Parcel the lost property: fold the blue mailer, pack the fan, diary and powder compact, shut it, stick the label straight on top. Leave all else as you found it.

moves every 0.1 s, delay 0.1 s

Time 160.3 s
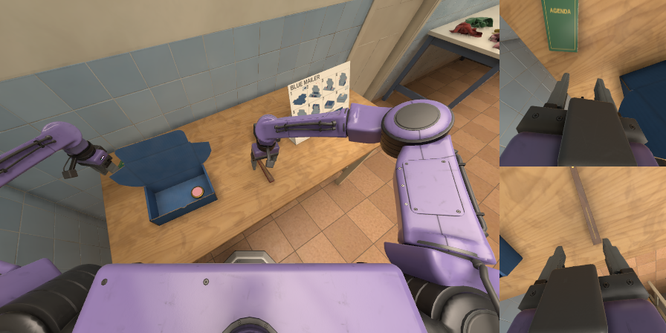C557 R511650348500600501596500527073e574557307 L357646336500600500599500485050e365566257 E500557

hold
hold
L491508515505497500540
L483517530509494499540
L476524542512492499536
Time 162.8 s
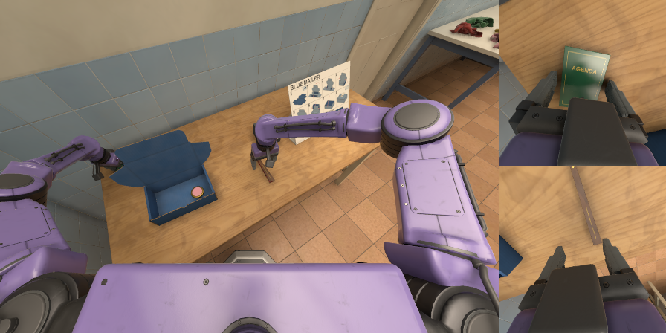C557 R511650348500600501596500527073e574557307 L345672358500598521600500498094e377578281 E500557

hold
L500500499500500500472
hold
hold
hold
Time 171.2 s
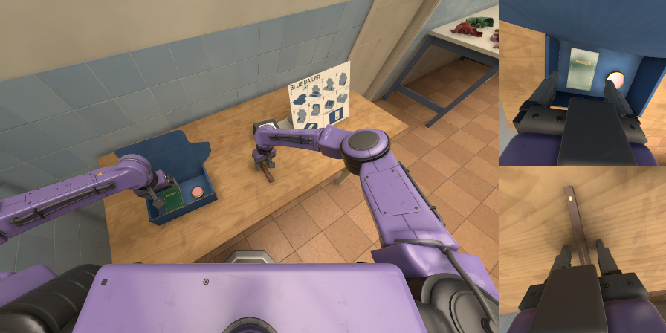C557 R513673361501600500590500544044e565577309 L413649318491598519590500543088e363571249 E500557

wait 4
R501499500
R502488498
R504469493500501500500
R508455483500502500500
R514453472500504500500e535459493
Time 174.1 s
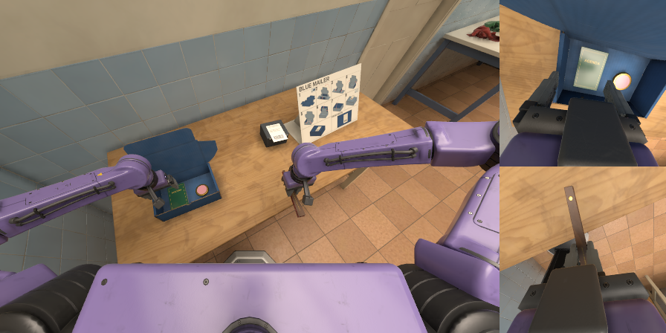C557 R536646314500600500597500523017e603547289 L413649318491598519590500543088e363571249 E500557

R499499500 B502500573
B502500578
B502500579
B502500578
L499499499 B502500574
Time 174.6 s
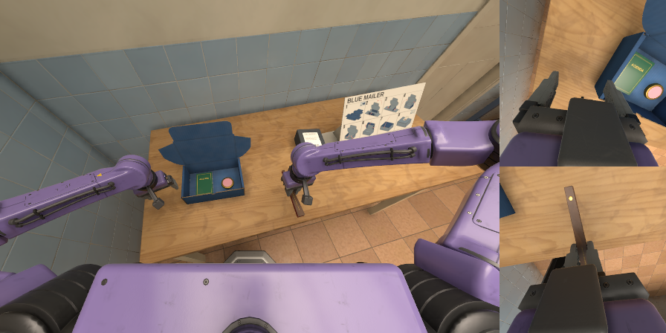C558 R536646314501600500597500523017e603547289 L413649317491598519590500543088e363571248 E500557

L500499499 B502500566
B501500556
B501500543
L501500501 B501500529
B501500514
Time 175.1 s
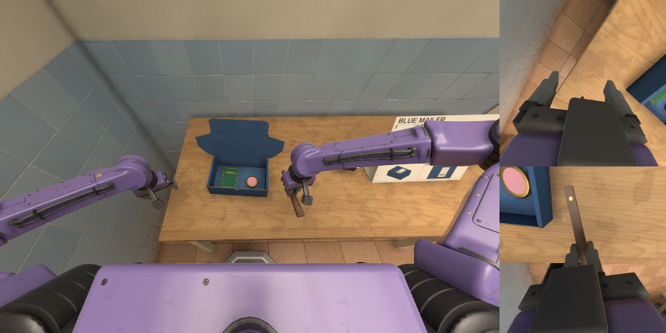C557 R536646314501600500597499523017e603547289 L413649317491598519590500543088e363571248 E500557

R502500500 L502500502
hold
hold
hold
hold
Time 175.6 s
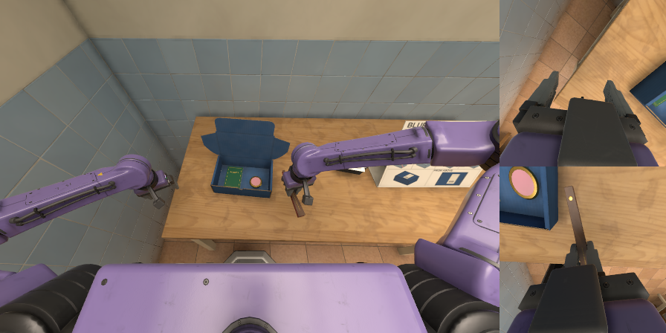C557 R536646314500600500597500523017e603547289 L413649318491598519590500543088e363570249 E500557

R482500512500492500500
R464501523500483500500
R449502532500476500500e454509534
R444502534500475500500e453514532
R444501534500475501500e453517528
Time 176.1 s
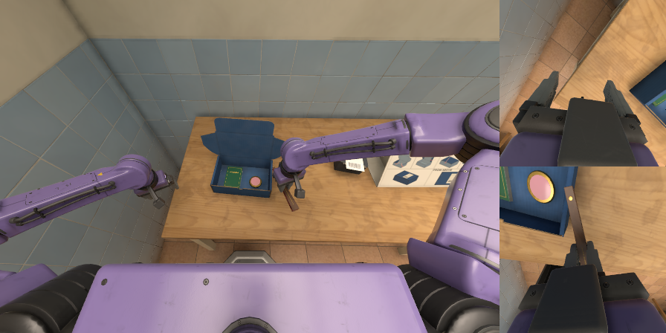C557 R527646321501600500593499538017e594548296 L413649318491598519590500543088e363570249 E500557

R445500533501475501500e454518524
R446501533501475501500
R446501534501475501500
R445501535500475501500
R448501532500476501500e452524510
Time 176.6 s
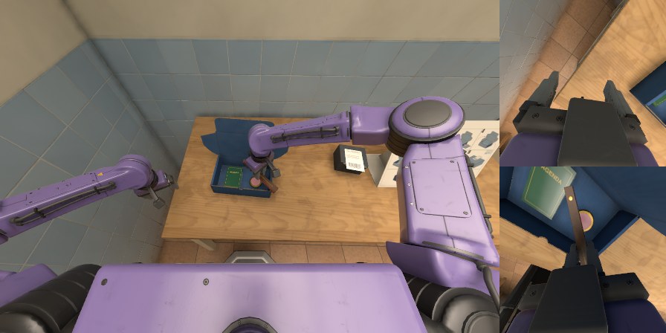C557 R504647335501600500573500569017e573556307 L413649318491598519590500543088e363570249 E500557

R463501522501483501500e466519506
R481500511501491501500
hold
hold
R501500500
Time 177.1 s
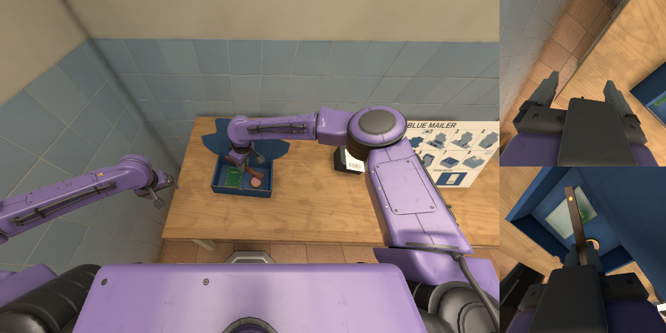C558 R490648344500600500555500583017e560562309 L413649318491598519590500543088e363570249 E500557

R500503500
R501519500
R501536500
R502549500e493529502
R501549500e491531501
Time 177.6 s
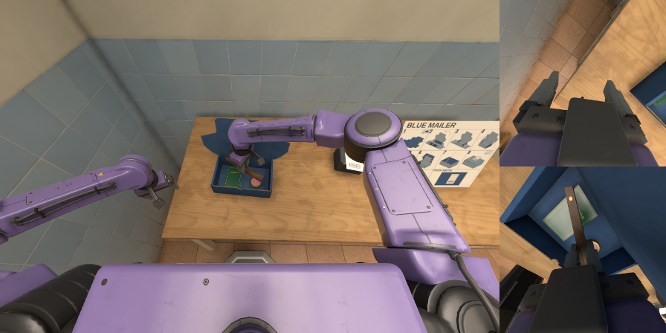C557 R490653344500600499555500583017e559565310 L413649318491598519590500543088e363570249 E500557

R500540500e493527500
R500527500
R500515500
R500509499
hold
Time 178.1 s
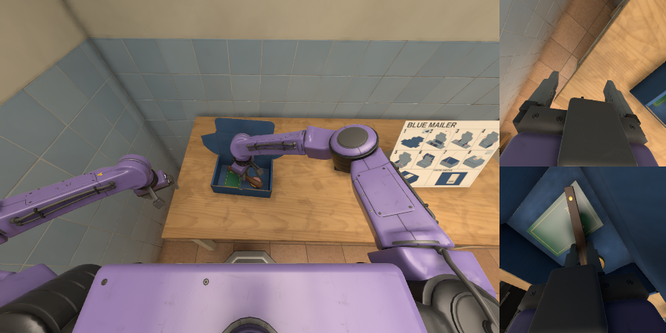C558 R490668344500600500555500583017e557575310 L413649318491598519590500543088e363570249 E500557

hold
hold
R500501501500499500512 L500500500500500500460
R500500501 L501500500500500500460
R500495501 L501500500500499500460
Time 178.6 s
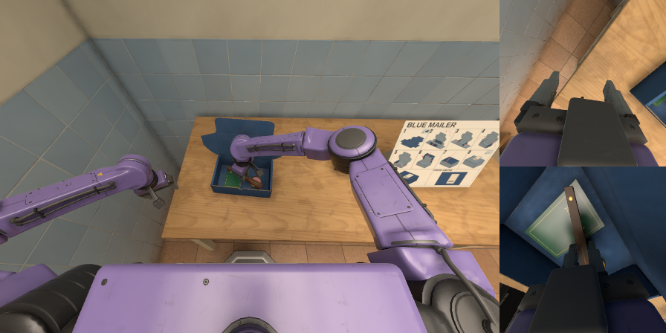C557 R490669344500600500555500584029e556575310 L413649318491598519590500543070e363570249 E500557

R500486501 L501500500500499500485
R501471500
R501458500e511475500
R500448500e511469499
R503446499500500501500e516470498 L501497499499502497500
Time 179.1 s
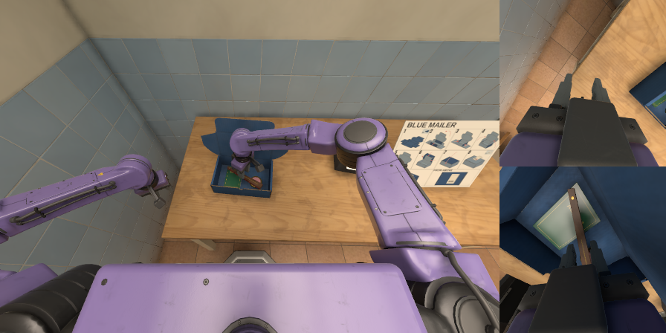C557 R490659344500600500555500584029e558570310 L413649318491598519590500544040e363570249 E500557

R520457496502497506500e539474495 L508483494495509484500
R540471493503494511500e567485489 L517465491491516467500
R555483490504492515500e586494480 L526451491487519454500
R560486488505491517500e590501470 L532444498484516449500
R560487488505491518500e588507460 L536448515478506453500
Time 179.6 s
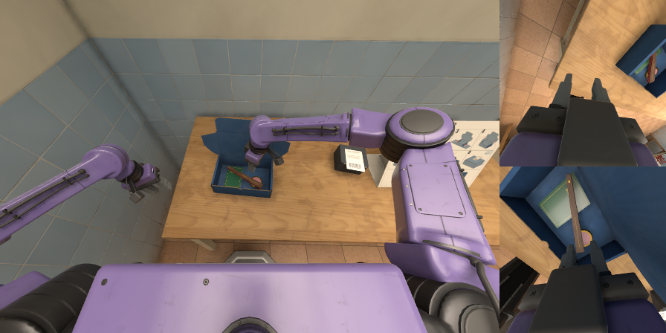C557 R503644342487599504549503587029e578561307 L419638315530595506590470530040e363576240 E500557

R559488489505491518500e583513451 L537455534471494460500
R559488493504491518500e574518445 L536465549466484470500
R559487499505490519500 L536473557464479478500
R556485513506489521500 L536477559464477482500
R551485525506489522500 L537479560464476484500
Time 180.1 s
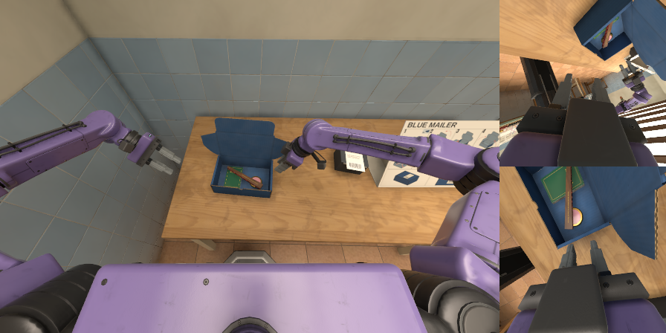C558 R528638339460591508535507594029e612566286 L434621331574564479562450561040e367561263 E500557

R545485538507489523500 L536480561464476484500
R541485545507489523500 L535481563463476484500
R537485549507489523500 L535481563463476484500e538521547
R532486552506490520500 L537481560465477485500
R517491554505493514500 L546485546472482488500
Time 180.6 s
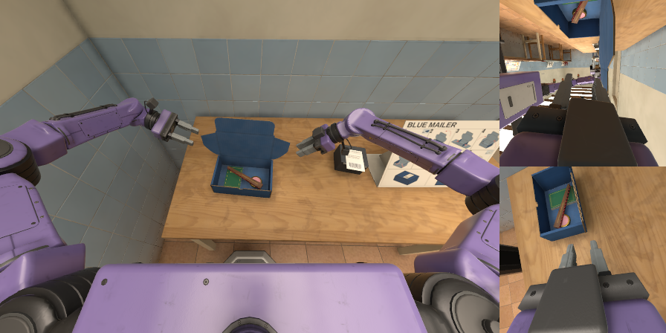C558 R547631356431572507516506599029e619573276 L449612357592533481526484595040e384561289 E500557

R498496554503496508500e464514541 L556490529481487492500
R471499541e464510538 L564495512490493495500
R454501523e471506528 L563498501
R459500508e484503514 L546500496
R477499501e493500507
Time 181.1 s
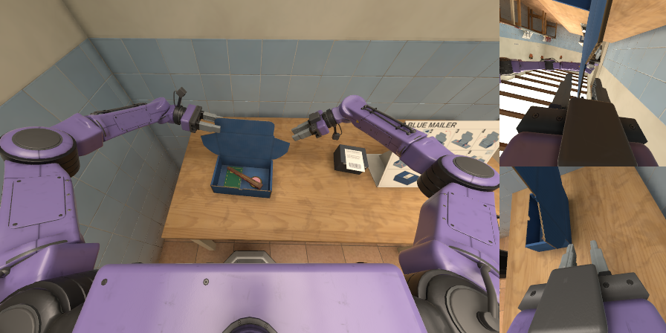C558 R541630373423564505510505599029e606578291 L473609366597520488511505599040e396565298 E500557

hold
hold
R499500500
hold
hold
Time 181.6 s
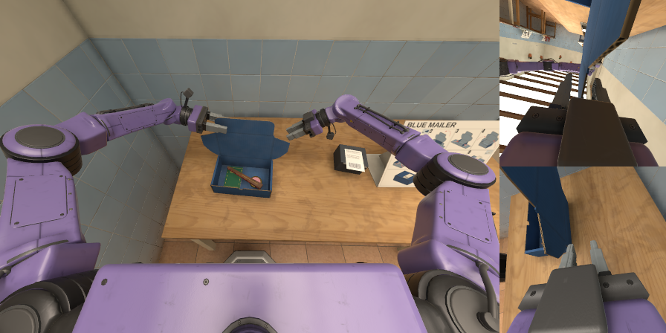C558 R537630374423564505511504599029e605578292 L477609366597520489511504599040e397564299 E500557

hold
R499500500
hold
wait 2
R498500497500500500540 L500499499500500500460
R497500495
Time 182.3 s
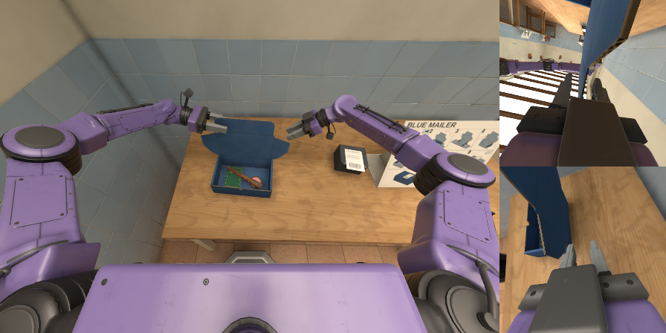C558 R537630374424564505511504599029e605578293 L477609366597520489511504599040e397564299 E500557

hold
R499500496
R498500492
R496499486
R494499479
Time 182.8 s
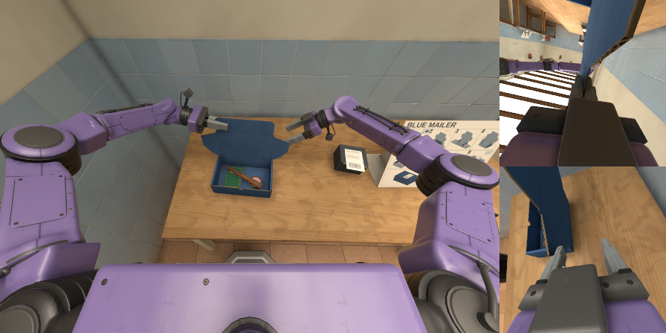C558 R536630372424564506511504599069e606578291 L477609365597520489511504599006e397564299 E500557

R492498474
R488498472
R482498473500500500500
R474498478
R467499485
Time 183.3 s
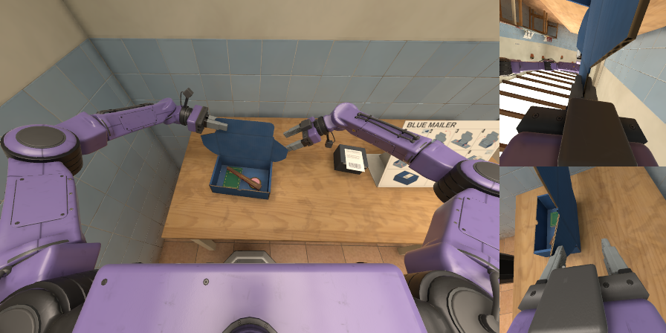C557 R532630362424565506511504599069e612576286 L476609365597520487512505599007e397564300 E500557

R463499494
R462500501e485503515 L501500501500499500500
R468500505
R476500505
R487500503
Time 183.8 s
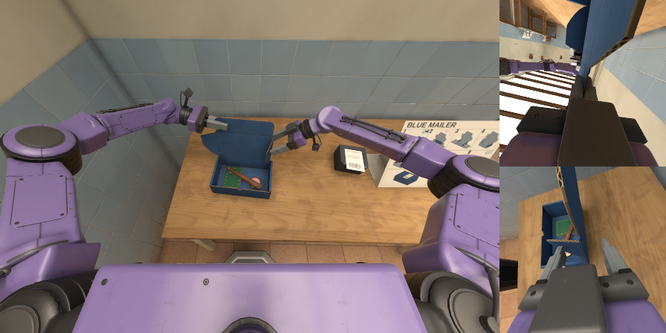C557 R518629359424565505510504599069e608576290 L477609365597521488512505599007e398564300 E500557

R494500501
hold
hold
R500500501500501500460
R500500500500500500460
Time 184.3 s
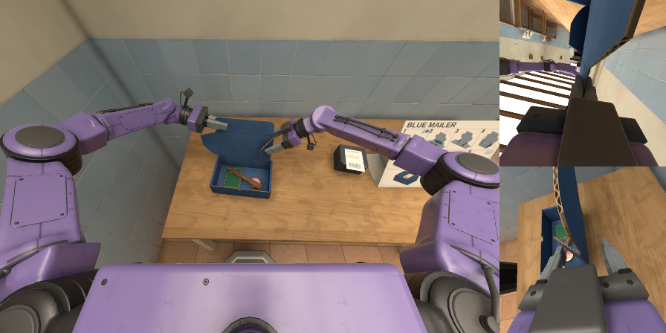C557 R515629360424564506511504599069e606576291 L477609365597521488512505599006e397564300 E500557

R500500500500500500460
R500500501500500500460
hold
hold
R500499500
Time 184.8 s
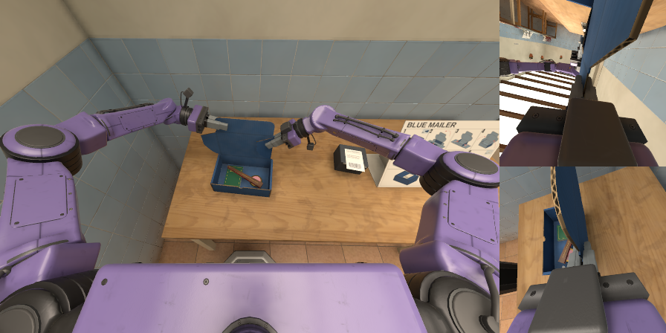C557 R514630360424564505510504599007e606576292 L477609365597520488512504599006e397564300 E500557

hold
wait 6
R504498499501501500538
R510495497
R524486496 L500500500
R536474496500501498500
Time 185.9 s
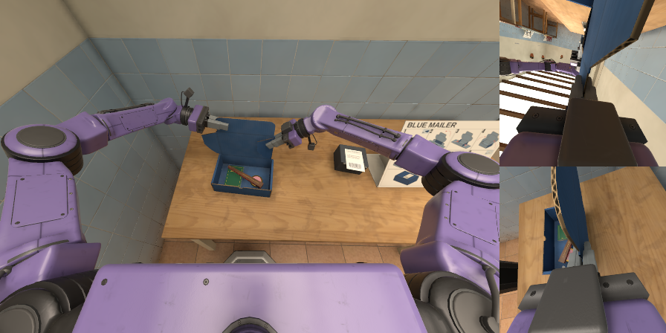C558 R516629359424565505510504599007e607575291 L478609365597519487512504599007e398564300 E500557

R535462499499501490500
R525455503498501481500
R503453506497500474500e479455515
R478460507497499470500e457455530
R462475509497499471500
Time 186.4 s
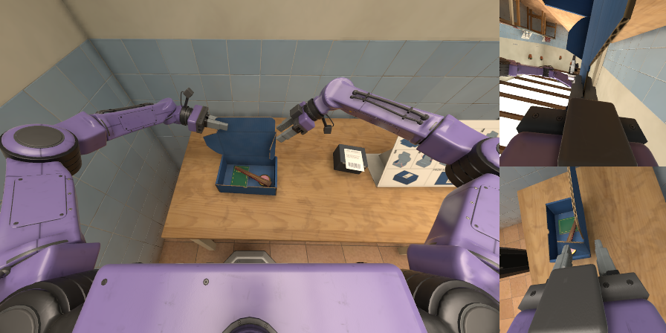C557 R523613359440580503511504599045e607563290 L477609366597521488511504599006e397564300 E500557

R452488508497499475500
R447498506498499478500
R445500506498499480500
R444501506499500481500e421489519
R447501506499500482500e420496513
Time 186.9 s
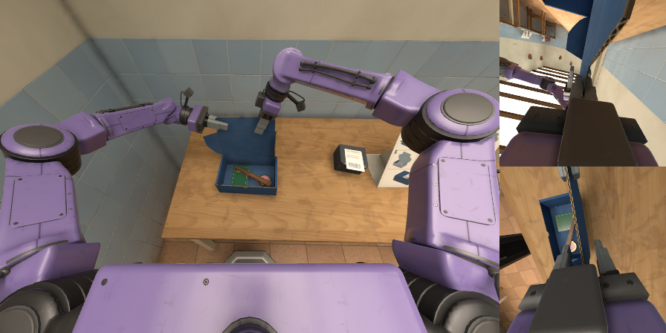C557 R503608362472596498511505599045e580550303 L477609366597521489511504599006e397564300 E500557

R462501503500500487500
hold
R496500501
hold
hold
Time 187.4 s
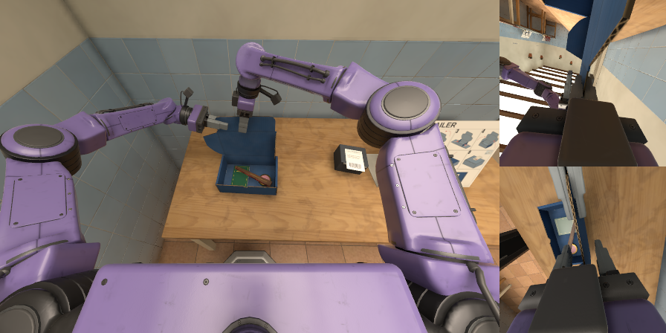C557 R491608364486599498511504599045e559548307 L477608366597521488511504599006e397564300 E500557

R505501508498496500460 L494501505499496500540
R510501514497493501460 L486501510498493500540
R511501514497493501463 L469502512498492500540
L455503512499493500524
R503501502 L449507521500489500500
